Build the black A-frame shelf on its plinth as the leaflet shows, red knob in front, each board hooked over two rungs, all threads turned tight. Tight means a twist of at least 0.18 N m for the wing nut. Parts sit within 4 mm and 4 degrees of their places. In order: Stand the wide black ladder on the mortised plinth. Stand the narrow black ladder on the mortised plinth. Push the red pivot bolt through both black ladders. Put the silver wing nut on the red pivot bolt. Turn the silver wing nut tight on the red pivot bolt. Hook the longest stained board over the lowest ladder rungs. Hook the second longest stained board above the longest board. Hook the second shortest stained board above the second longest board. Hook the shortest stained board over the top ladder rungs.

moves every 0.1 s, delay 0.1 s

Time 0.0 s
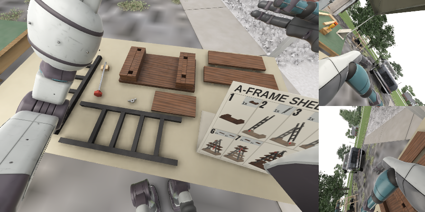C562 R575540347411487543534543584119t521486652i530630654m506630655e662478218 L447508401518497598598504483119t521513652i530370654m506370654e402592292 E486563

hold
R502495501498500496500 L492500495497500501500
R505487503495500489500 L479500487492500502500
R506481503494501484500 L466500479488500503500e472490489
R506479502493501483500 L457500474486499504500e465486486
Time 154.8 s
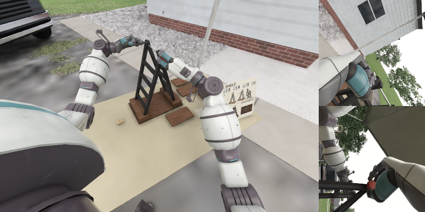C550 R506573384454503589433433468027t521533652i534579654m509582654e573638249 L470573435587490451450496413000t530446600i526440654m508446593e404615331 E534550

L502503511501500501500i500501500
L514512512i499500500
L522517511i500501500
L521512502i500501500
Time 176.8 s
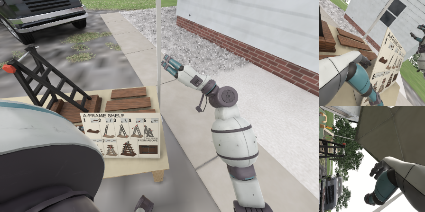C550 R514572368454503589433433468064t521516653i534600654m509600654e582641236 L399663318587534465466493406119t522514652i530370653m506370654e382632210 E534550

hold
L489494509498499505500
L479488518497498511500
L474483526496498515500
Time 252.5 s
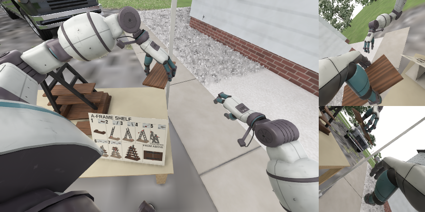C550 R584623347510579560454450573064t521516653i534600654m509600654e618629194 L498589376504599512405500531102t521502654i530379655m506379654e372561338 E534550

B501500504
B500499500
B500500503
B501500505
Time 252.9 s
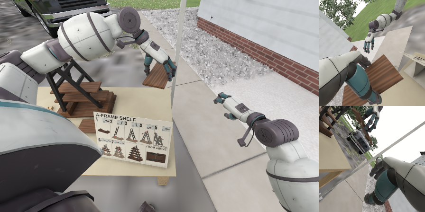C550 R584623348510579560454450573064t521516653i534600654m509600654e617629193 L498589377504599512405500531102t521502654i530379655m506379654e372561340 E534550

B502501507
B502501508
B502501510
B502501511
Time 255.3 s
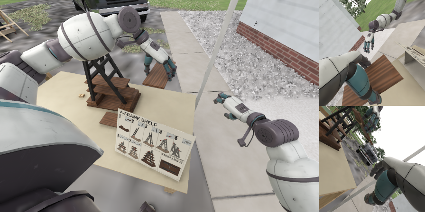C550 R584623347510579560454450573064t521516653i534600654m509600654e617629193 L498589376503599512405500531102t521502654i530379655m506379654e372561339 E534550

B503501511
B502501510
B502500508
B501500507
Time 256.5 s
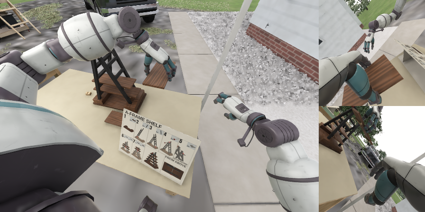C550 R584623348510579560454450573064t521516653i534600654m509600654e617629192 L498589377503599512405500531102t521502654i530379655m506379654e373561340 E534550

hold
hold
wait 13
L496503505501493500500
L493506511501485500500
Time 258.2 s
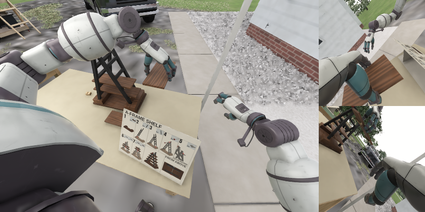C550 R584623347510579560454450573064t521516653i534600654m509600654e617629192 L498589377503599512405500530102t521502654i530379655m506379654e372560339 E534550

L491507513501482500500
L490507513501482500500
L491507513501482500500
L491506513501482500500
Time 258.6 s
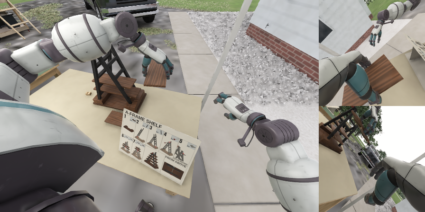C550 R584623347510579560454450573064t521516653i534600654m509600654e617629192 L494593382499599513400499504102t521502654i530379655m506379654e367557335 E534550

L491507513502482500500
L491507513502482500500
L491507513501482500500
L491507513501482500500
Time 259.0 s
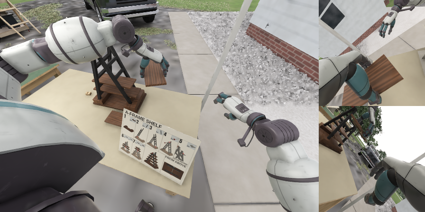C550 R584623347510579560454450573064t521516653i534600654m509600654e617629192 L490596388496599513403499477102t521502654i530379655m506379654e364554333 E534550

L491507513502482501500
L491507513502483501500
L491507513502483501500
L491507513501482501500
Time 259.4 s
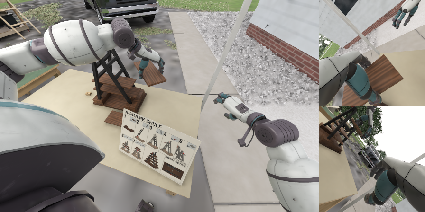C550 R584623347510579560454450573064t521516653i534600654m509600654e617629192 L486599394492599513412499452102t521502654i530379655m506379654e363554332 E534550

L492507513501482500500
L492507514502482501500
L492507514502482501500
L491508513501482501500
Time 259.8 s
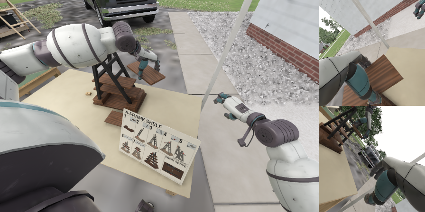C550 R584623347510579560454450573064t521516653i534600654m509600654e617629192 L483602400488599511428499430102t521502654i530379655m506379654e364556333 E534550

L491508513501483501500
L491507513502483501500
L491507514502482501500e510508507
L491507514501482502500e510509508
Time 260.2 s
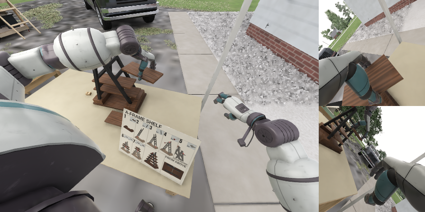C550 R584623347510579560454450573064t521516653i534600654m509600654e617629192 L478605406486599509449500414102t521502654i530379655m506379654e367559335 E534550

L492507514501482501500
L493507512501483501500
L495503508501490501500
hold
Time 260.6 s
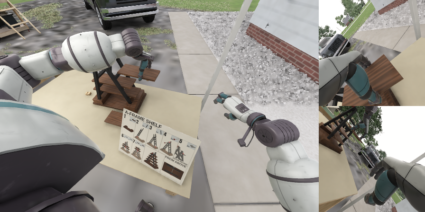C550 R584622347510579560454450573064t521516653i534600654m509600654e617629192 L475608411484599505472501404102t521502654i530379655m506379654e370563337 E534550

hold
L500499499501500501500
hold
L500500500500500501500
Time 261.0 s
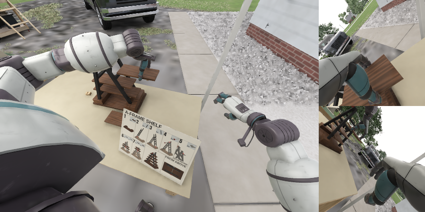C550 R584622347510579560454450573064t521516653i534600654m509600654e617629192 L475608411483598506473501404102t521502654i530379655m506379654e370563337 E534550

hold
L499499500
L494499500500500500500
L489498500500500499500
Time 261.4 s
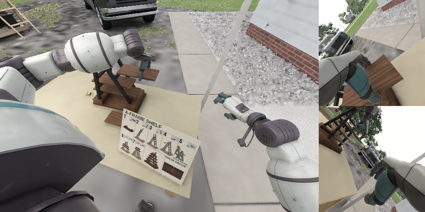C550 R584623347510579560454450573064t521516653i534600654m509600654e617629192 L474608411482598506473501404102t521502654i530379655m506379654e370563337 E534550

L487498501
L487499502
L488500503
L489500503
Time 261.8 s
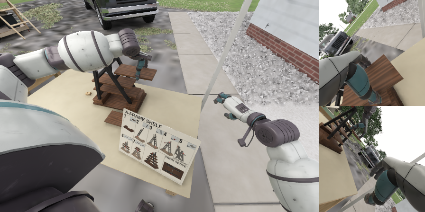C550 R584622347510579560454450573064t521516653i534600654m509600654e617629192 L469608412483598506473501404102t521502654i530379655m506379654e366558334 E534550

L493499501
hold
hold
hold
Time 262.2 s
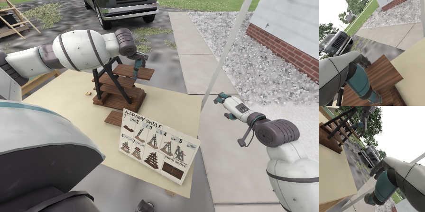C550 R584623347510579560454450573064t521516653i534600654m509600654e617629192 L466608412483598506473501404102t521502654i530379655m506379654e364557333 E534550

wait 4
L500500500
hold
hold
hold
L491499502
L482499504
L476499506
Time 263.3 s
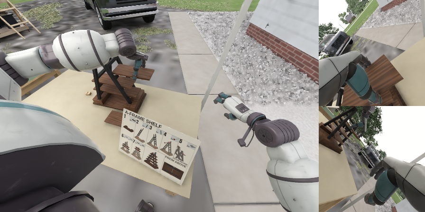C550 R584623347510579560454450573064t521516653i534600654m509600654e617629192 L464608413483598506473501404102t521502654i530379655m506379654e362554331 E534550

L475500506
L474499507
L475499507t501473501m499510501
L476500507
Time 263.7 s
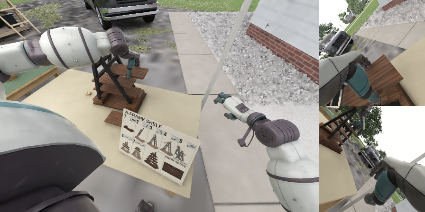C550 R584622347510579560454450573064t521516653i534600654m509600654e617629192 L454608416483598506473501404102t521502654i530379655m506379654e356546326 E534550

L476501506
L475501506
L476502506500499499500
L480503505
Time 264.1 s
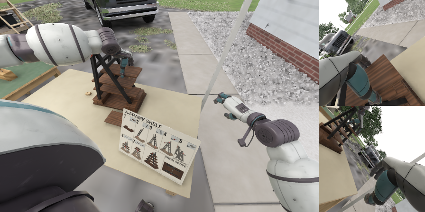C550 R584623347510579560454450573064t521516653i534600654m509600654e617629192 L443609419483598506473501404102t521502654i530379655m506379655e353538321 E534550

L485506504
L492509502500500500500
L497509501
L500505500
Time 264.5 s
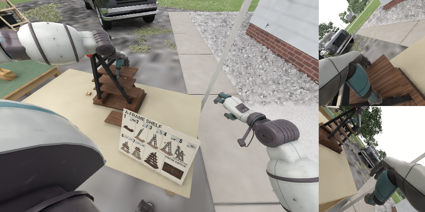C550 R584623347510579560454450573064t521516653i534600654m509600654e617629192 L438612420484599505473501404102t521502654i530379655m506379655e352536320 E534550

hold
hold
hold
L500500500500500499500t500486501i500508501m500505500
Lt501500500i500501500m500501500
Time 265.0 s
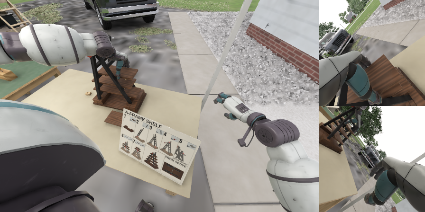C550 R584623347510579560454450573064t521516653i534600654m509600654e617629192 L438613420484599505473501404103t521502654i530379655m506379655e352536320 E534550

Lt500501500i500499500m500499500
hold
Lt500500501i500499500m500499500
Lm500499500
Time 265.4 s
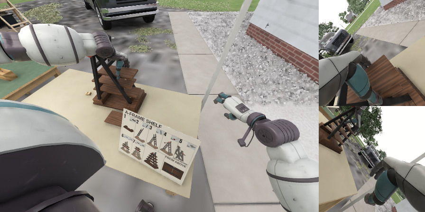C550 R584623347510579560454450573064t521516653i534600654m509600654e617629192 L438613420485599505473501404107t521505653i530377655m506378655e351536320 E534550

Lt500504500i500496500m500495500
Lt500509498i500494499m500493500
Lt500509498
Lt500504499
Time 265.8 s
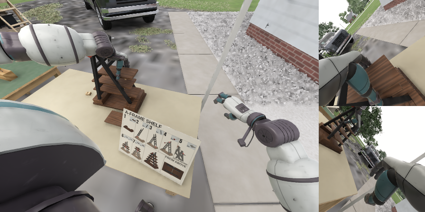C550 R584623347510579560454450573064t521516653i534600654m509600654e617629192 L438613420485599505473501404119t521513652i530371654m506371655e351536320 E534550

hold
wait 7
L505500498
L513500496
L521500493499501499500
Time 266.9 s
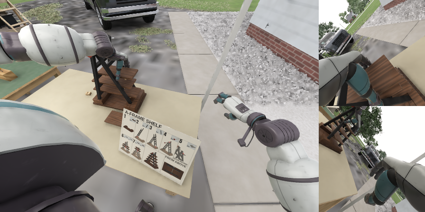C550 R584622347510579560454450573064t521516653i534600654m509600654e617629192 L439613420485599505473501404119t521514652i530371654m506370655e352537321 E534550

L527500492499501498500
L527500491499500498500
L523500492499500498500
L516500495
